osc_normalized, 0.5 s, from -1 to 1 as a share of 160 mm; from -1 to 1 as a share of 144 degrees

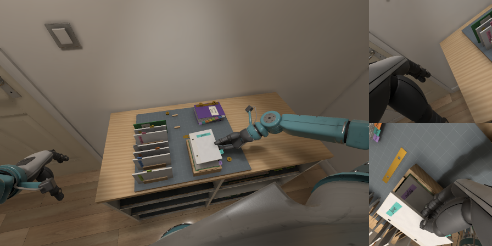R 367 -288 126, 23 97 -8, -3 -8 -100, 0, tips 15 40 124, 24 54 126, 7 55 125. L 400 237 236, 0 0 -100, -100 0 0, 96, tips 15 12 123, 21 -106 124, 4 -106 125. Base. Head -23 50. Camera 117 -30 664, 59 -25 -77, -39 -92 0

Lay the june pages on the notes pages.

[0.002, 0.006, -0.162, -0.024, 0.007, 0.000, 1.00, 0.000, 0.000, 0.000, 0.000, 0.000, 0.000, 0.000, 0.000, 0.000, 0.000, 0.000, 0.000, 0.000, 0.000, 0.000, -1.00, 0.000, 0.000, 0.000, 0.000, 0.000, 0.000, 0.000, 0.000, 0.000, 0.000, 0.000, 0.000, 0.000, 0.000]
